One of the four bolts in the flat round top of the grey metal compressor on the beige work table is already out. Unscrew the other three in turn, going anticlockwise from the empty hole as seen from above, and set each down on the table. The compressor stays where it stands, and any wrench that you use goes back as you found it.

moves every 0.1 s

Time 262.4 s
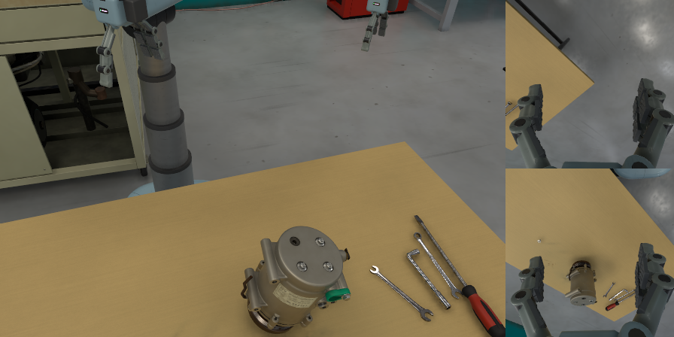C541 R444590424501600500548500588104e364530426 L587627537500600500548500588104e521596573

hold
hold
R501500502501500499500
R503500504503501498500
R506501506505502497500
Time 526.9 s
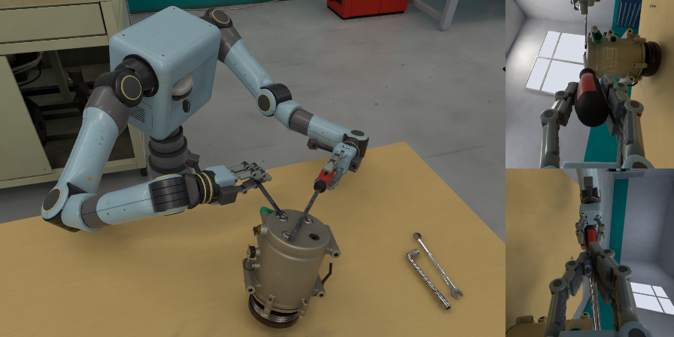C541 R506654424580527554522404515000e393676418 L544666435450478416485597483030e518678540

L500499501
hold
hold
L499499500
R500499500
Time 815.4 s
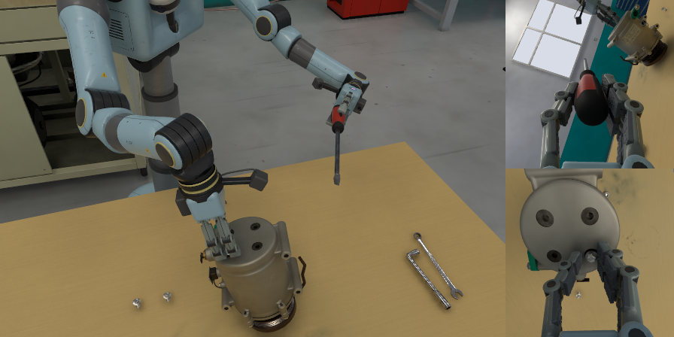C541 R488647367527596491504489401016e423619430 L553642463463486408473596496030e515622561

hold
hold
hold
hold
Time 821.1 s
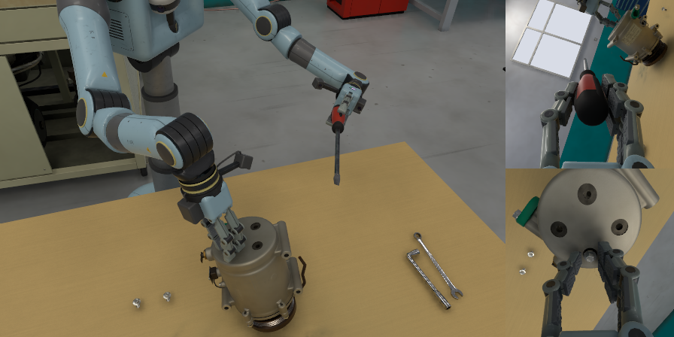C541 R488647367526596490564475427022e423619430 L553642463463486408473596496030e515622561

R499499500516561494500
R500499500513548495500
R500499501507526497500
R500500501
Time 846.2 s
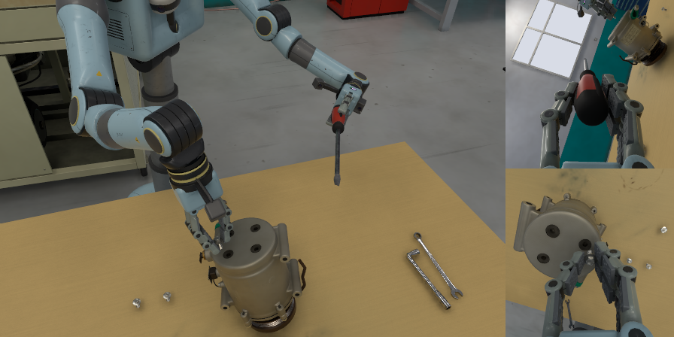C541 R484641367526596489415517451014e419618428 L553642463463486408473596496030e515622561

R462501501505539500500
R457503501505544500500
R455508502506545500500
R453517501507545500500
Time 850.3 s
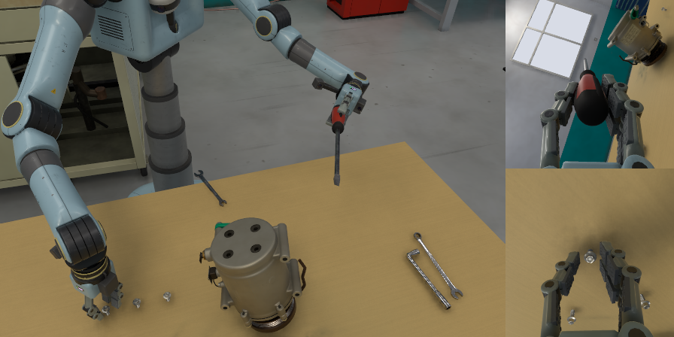C541 R423696367496600501548501588027e383627433 L553642463463486408473596496030e515622561

R500478500
hold
hold
hold
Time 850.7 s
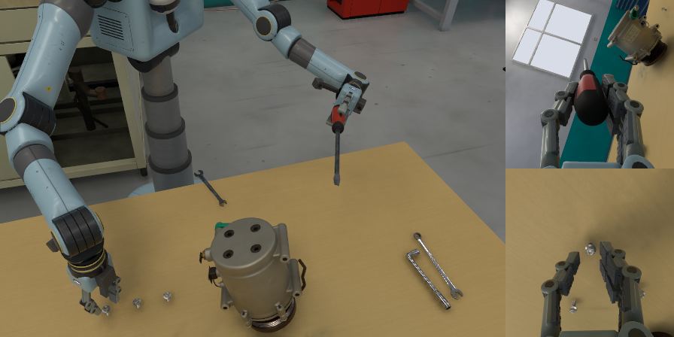C541 R423693367496600501548501588027e380624432 L553642463463486408473596496030e515622561

hold
R501488499499495498500 L507502505500498499500
R503475497498488497500 L515506509501495499500
R507459499497479497500 L521509515502493498500
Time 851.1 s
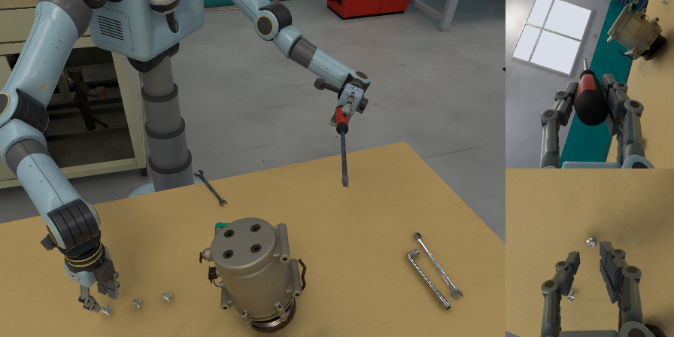C541 R424687366499600499539501592027e378621431 L557644465467487407474596496030e516622562

R513451503497471497536 L523511517502492498500
R523450506497463498500 L526512519502491498500
R531453507496457499500 L529513521503490498500
R536457507495455500500 L531514524503490497500
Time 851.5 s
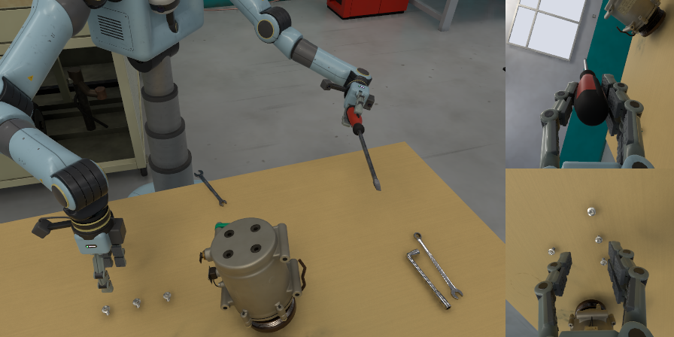C541 R433667369502600493487507599054e374613428 L568649473478492403478597497030e517627568

R537458506494454500500 L532514527503489497500
R537461506493454501500 L532514529503489497500
R537464505493454501500 L532514531504488497500
R540470504493454501500 L532513532504488496500
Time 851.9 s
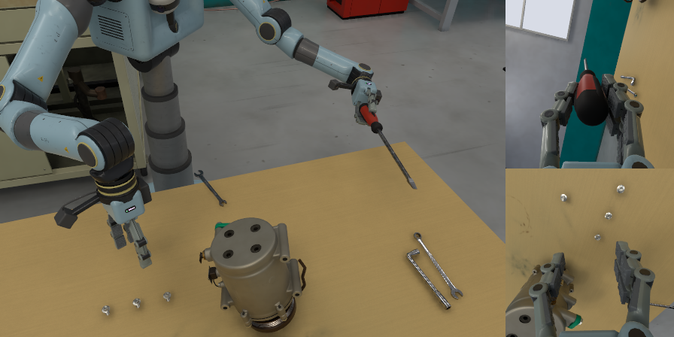C541 R448652371507599487432515571063e381615426 L581655484493498400482598499030e518631576

R543475503494454500500 L531513534504488496500
R546479505495454501500 L530512535504489496500
R548479506495454501500 L529510536504489496500
R550480507496455501500 L527509535504490495500
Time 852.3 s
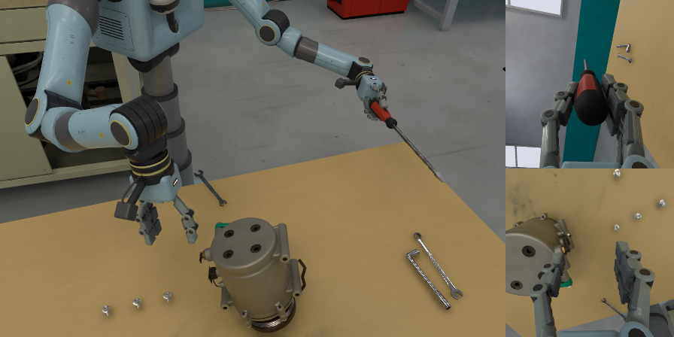C541 R466644372515598486403517516063e399620427 L593660498509504400488599503030e517636584

R551482506498456501500 L525508534504490495500
R550491506503460501500 L522507532504491496500
R547499507507464501500 L520505531503491496500
R538502509508471501500 L517503529503492496500
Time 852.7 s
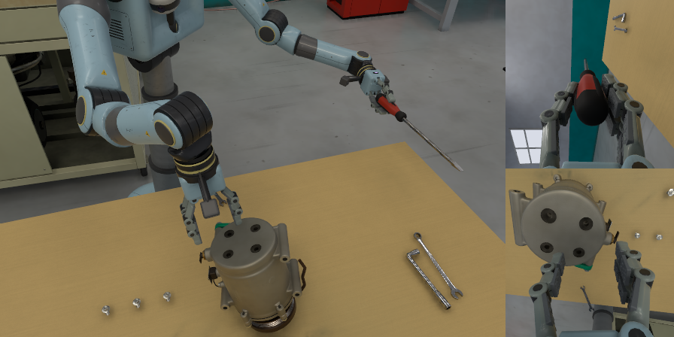C541 R483640374517598498406516469063e424617429 L601663510520508402493599507030e517639592

R528502510506478501500 L515503526503493496500
R516506507503488501500 L512502523502495497500
R507510503 L510501519501495498500
R502508500 L506500511501497499500
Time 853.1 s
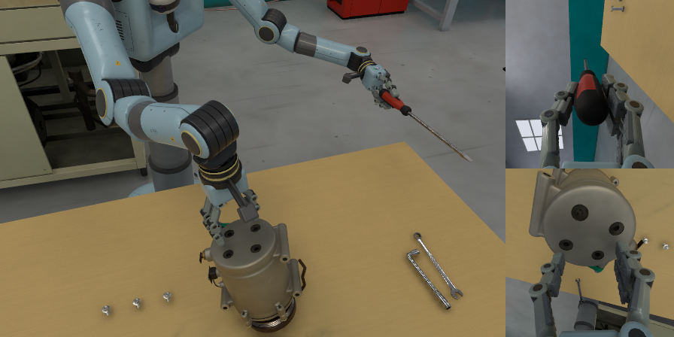C541 R492643377515599507414517452063e434613431 L607664520529511405496599510030e516640598

hold
L500498501500500499500
R499500500
L499499501
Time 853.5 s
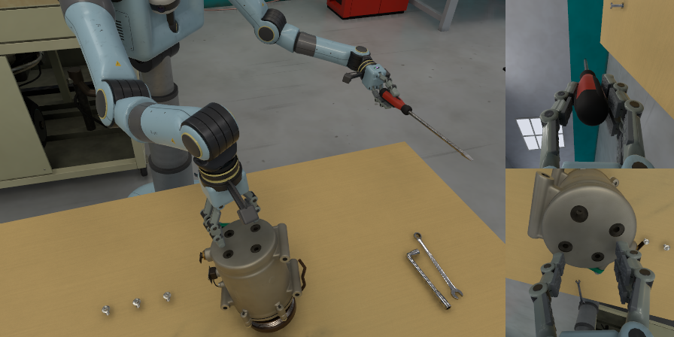C541 R492644377516599507414517452063e434613431 L607664520530511405497599511030e516640598

hold
hold
hold
R501504499
R502509498
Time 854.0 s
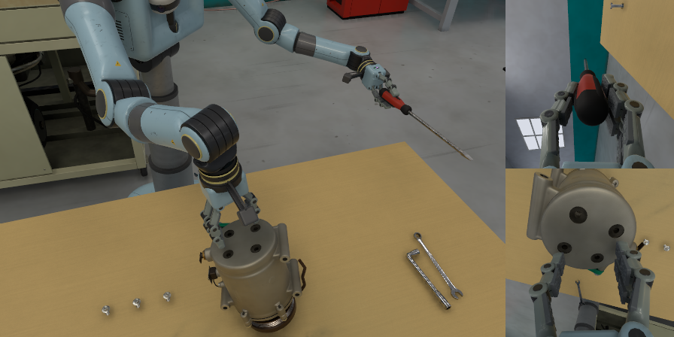C541 R492645376516599507414517452063e434613431 L607664520530511405497599511030e516641599

R503512498
R503510499
R502507500
R501506500
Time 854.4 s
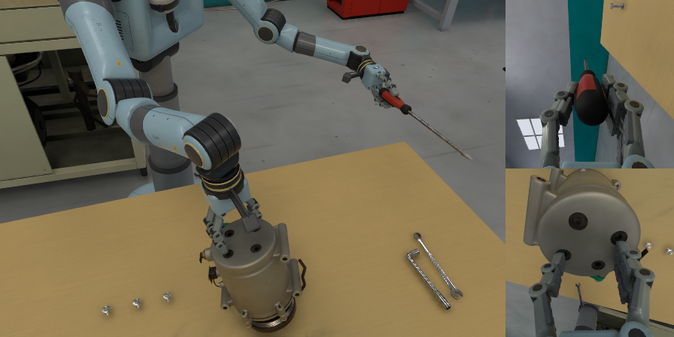C541 R493647376516598507414518452063e435613431 L607664520530511405497599510030e516640599

R501506499 L500500499
hold
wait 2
R501506501500502501500
R502506502501505501500
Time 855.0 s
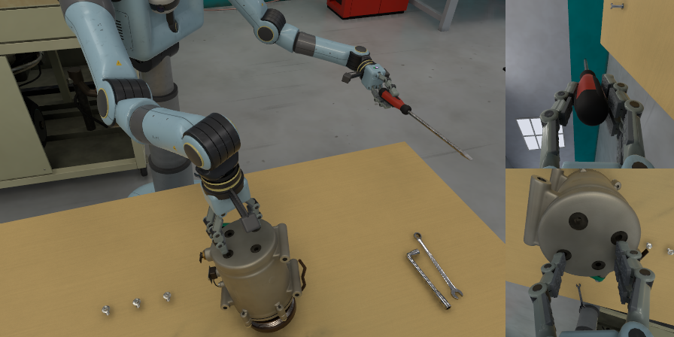C541 R493647376517598507414518453063e435613431 L607664520530511405497599511030e516641598

R503506504502508502500
R504506505502509502500
R505506507502511503500
R505506507503512503500
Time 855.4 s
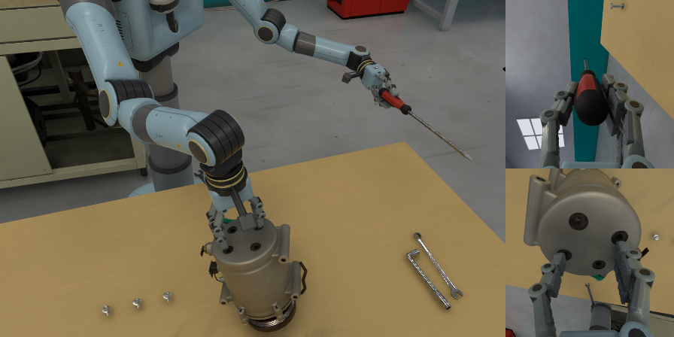C541 R494647378516598507409518463063e436614432 L607664520530511405497599511030e516641598

R506506508503514503500
R507506508504516502500
R508506509504517502500
R509506509505518502500
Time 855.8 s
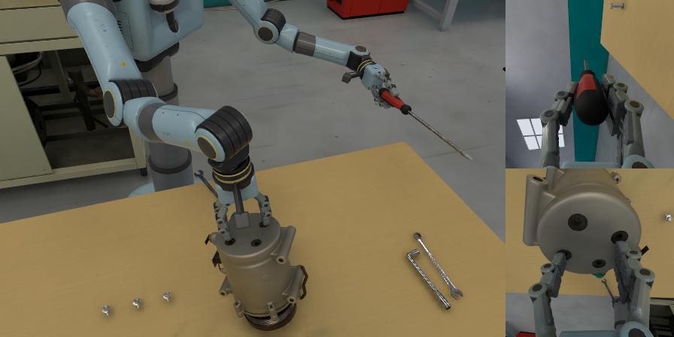C541 R497647382515598508402516485062e437615433 L607664520530511405497599511030e516641598

R510506509505520502500
R511506508505522501500
R513506508506523501500
R514505507506523501500
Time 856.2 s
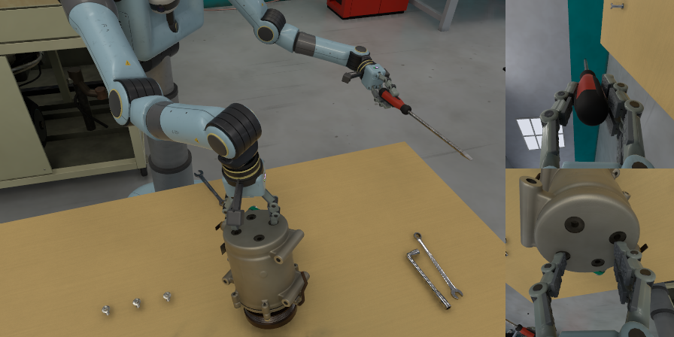C541 R501647385517598511402515516062e440615435 L607664520530511405497599511030e516641598

R516505506506524500500
R516505505506526499500
R517505504506527498500 L500499500
R517505502507527498500
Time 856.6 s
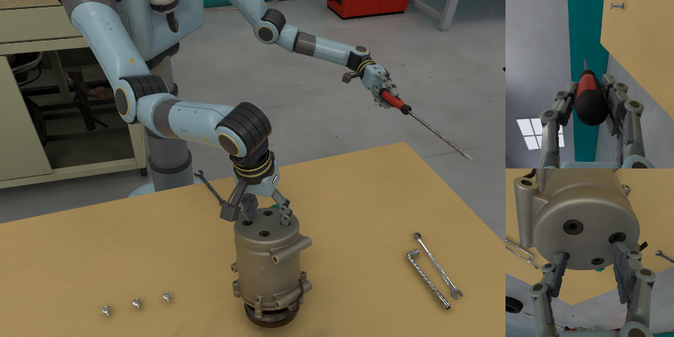C541 R507647387521597512412514545061e443614436 L607664520530511405497599511030e516641598

R517505501507528497500
R517505499506528497500
R517505497506529496500
R518505495506529496500
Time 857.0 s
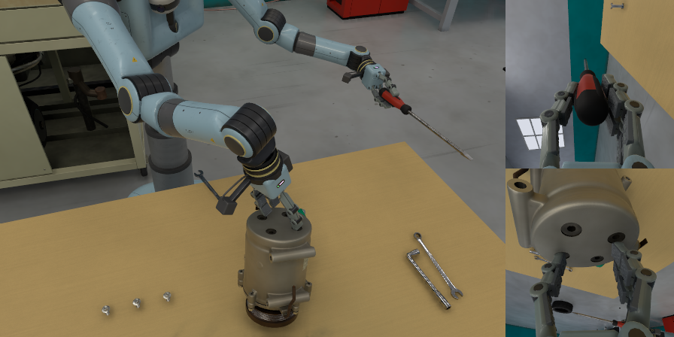C541 R516647386532594509440513579061e444614437 L607664520530511405497599511030e516641599

R517505493505529495500
R516505491504529495500
R514505490504529495500
R513505488504529494500
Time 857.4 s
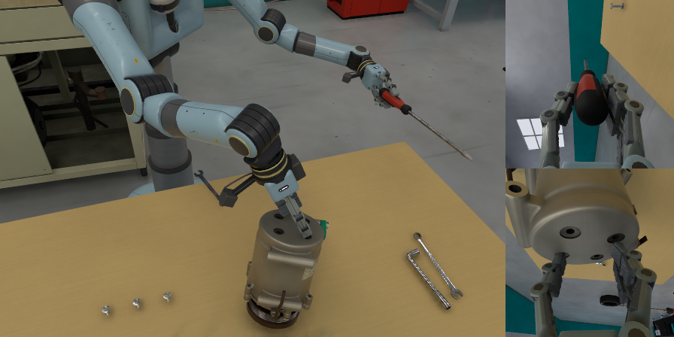C541 R522647384540592501471511595061e445615438 L607664520530511405497599511030e516641599

R511505487503528494500
R510506486502528494500
R508506486501527494500
R506506485501526494500
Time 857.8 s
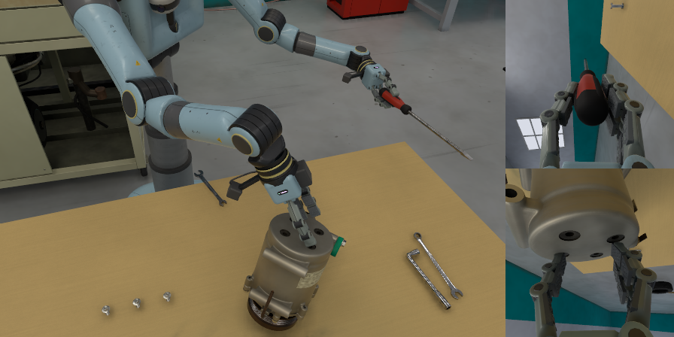C541 R527646378547587486513509599061e445617440 L607664520530511405497599511030e516641599

R505506485500525495500
R503506484500525495500
R501506485499524495500
R500506485499523496500
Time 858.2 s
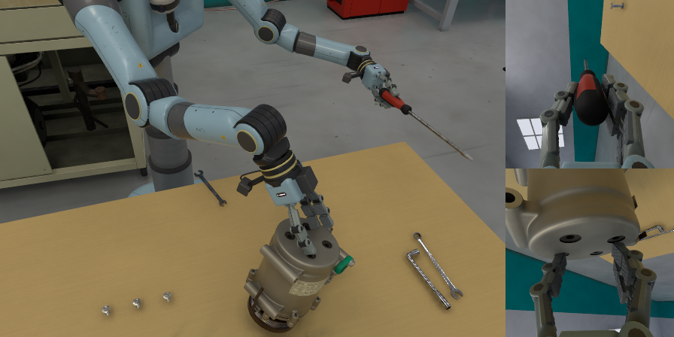C541 R529646373547584472541508591061e445619441 L607664520530511405497599511030e516641599

R499506486499521496500
R498506487499520497500
R497506488498518497500
R496507489498517498500
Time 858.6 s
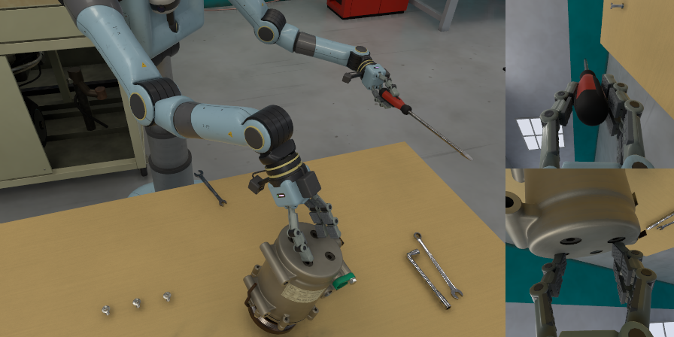C541 R529646367541580456566507575061e447620443 L607664520530511405497599511030e516641599

R495507490499515498500
R495507491499514498500
R495507493499512499500
R495507494499511499500
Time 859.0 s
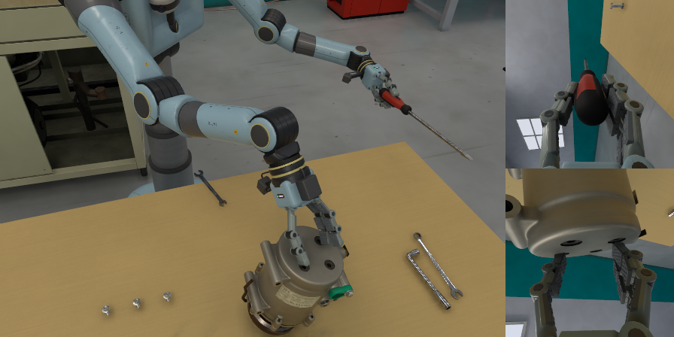C541 R529646364536577448577506563061e449620445 L607664520530511405497599511030e516641599

R495507495500509500500
R495507496500507500500
hold
hold
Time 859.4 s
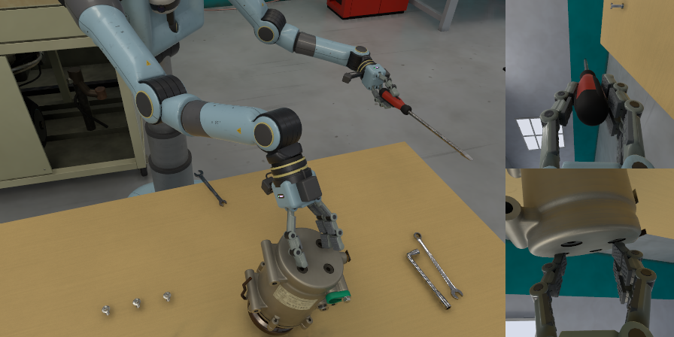C541 R528646363533576444582506556061e450620446 L607664520530511405497599511030e516641599

hold
R497505500
R497502499
R498499499
R499496499
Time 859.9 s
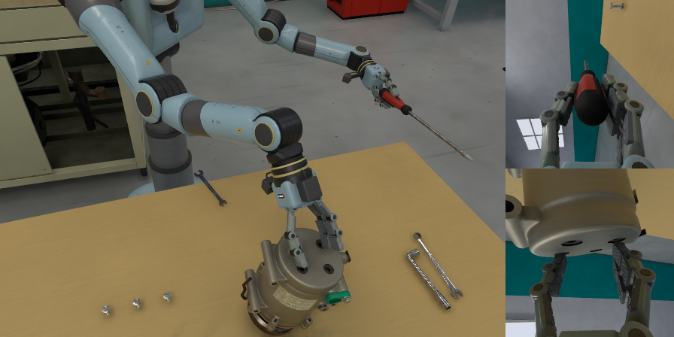C541 R528645362532577445583506556061e450619445 L607664520530511405497599511030e516641599

R501492499
R503487500500501500500
R505481499
R505479499
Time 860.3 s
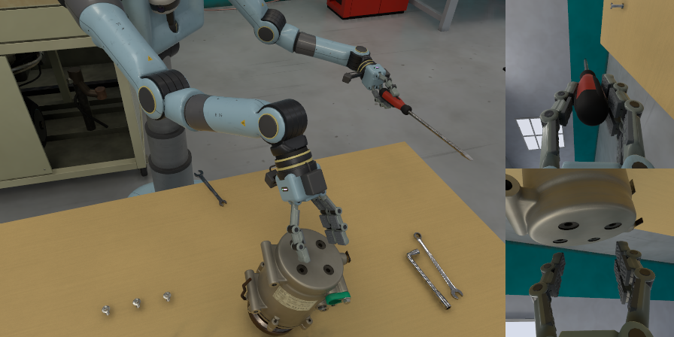C541 R529641362532577445583506555063e452616445 L607664520530511405497599511030e516641599

R503484499 L499499500
hold
R500499500
hold
hold
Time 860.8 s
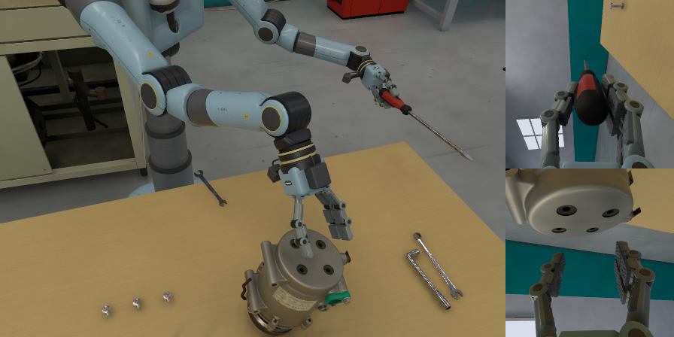C541 R530637362532577445583506555063e454614445 L607664520530511405497599511030e516641599

R496500511501497501500
R492501523503494503500 L500499500
R484503540505489505500
R479503552506485507463
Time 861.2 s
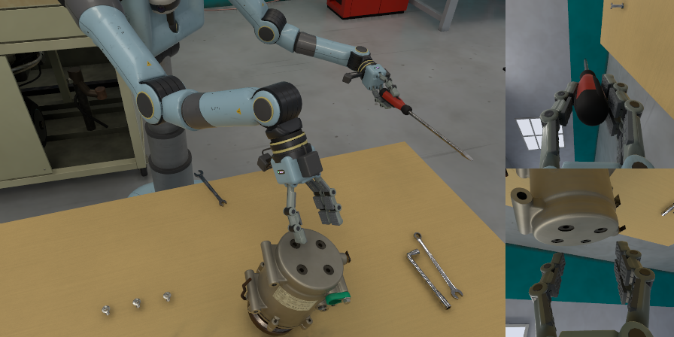C541 R526638373533581451577507564063e450620446 L607664520530511405497599511030e516640598

R474506561506481509500
R473507562505479510500
R473513562503475512500
R473519560500471514500
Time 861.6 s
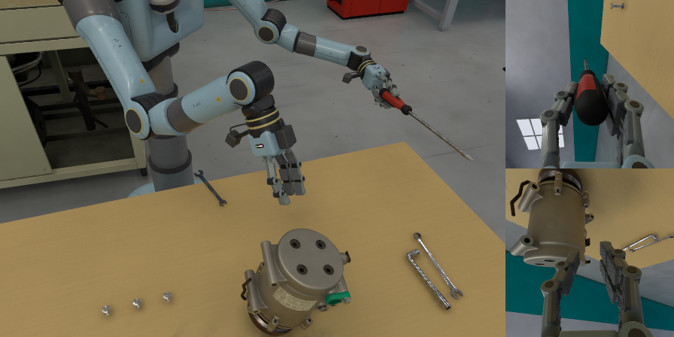C541 R516642397534587465552514584026e441634451 L607664520530511405497599511030e516640598

R474528558496466516500
R474533555494462516500
R473535554493459516500
R471534553492458516500
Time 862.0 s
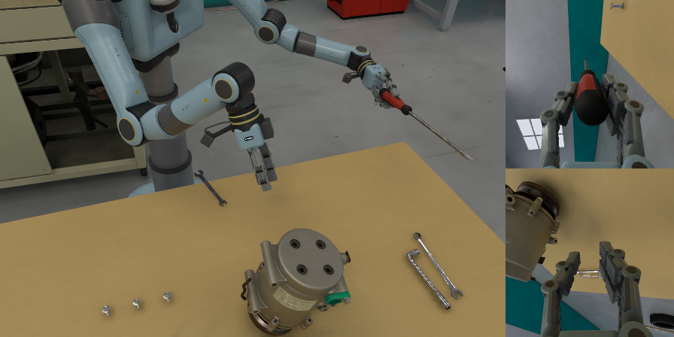C541 R508653416531591472507527596026e431647462 L607664520530511405497599511030e516640598

R469534552492456516500
R468534551493454517500
R468535547493452517500
R469537543493451516500
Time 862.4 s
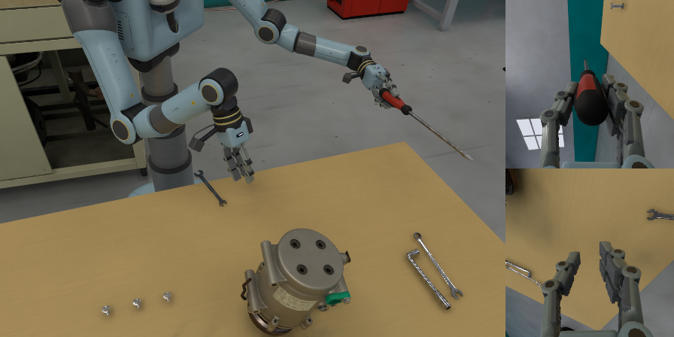C541 R495668438525595480438532571026e422657477 L607664520530511405497599511030e516640598

R469537540494451515500
R469536538495451515500
R469533536497451515500
R469532535498450514500
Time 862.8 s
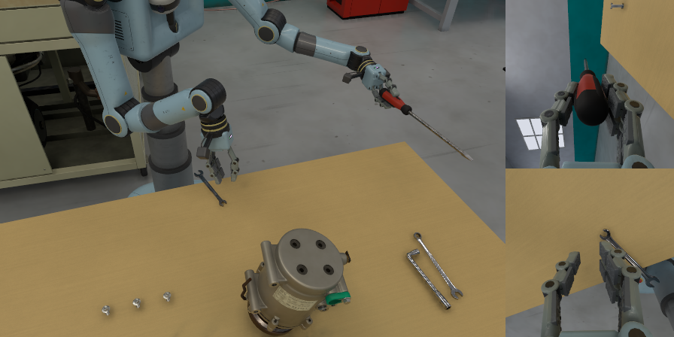C541 R483682453516598487403518513026e411662493 L607664520530511405497599511030e516640598

R469532532500450514500
R471532528501452513500
R477527521503460511500
R484521514503470509500
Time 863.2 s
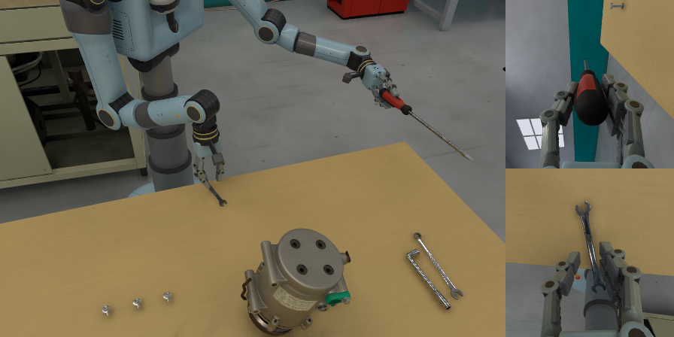C541 R473693462506600494409503459026e404664503 L607664520530511405497599511030e516640598

R492511507503484505500
R497504503501494502500
hold
hold
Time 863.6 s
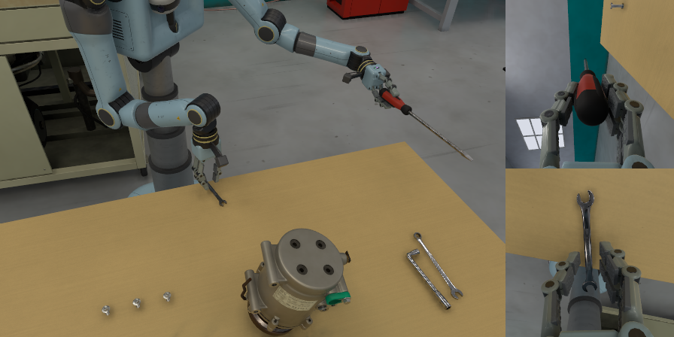C541 R471696464502600497416500446026e403664504 L607664520530511405497599511030e516640598

hold
R501508501502500501500
R502515501503499502500
R501517501
R500513501
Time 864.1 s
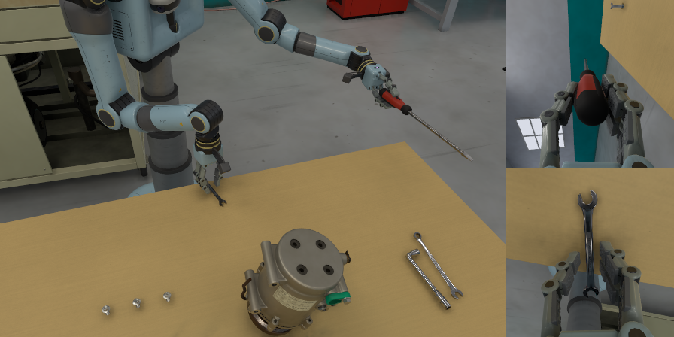C541 R472700464500600499416500446026e404664503 L607664520530511405497599511030e516640598

R499510501501500500500
R500508500
R500507500500500500490
R500507500500500500490
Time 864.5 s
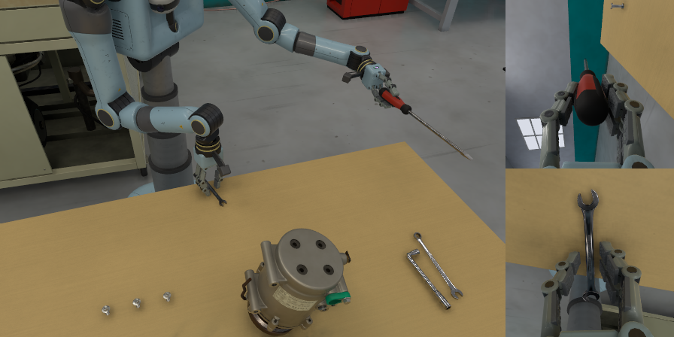C541 R472703464500600500416500446026e404663503 L607664520530511405497599510030e516640598

R500507500501500500490
R498507499501500501479
hold
hold
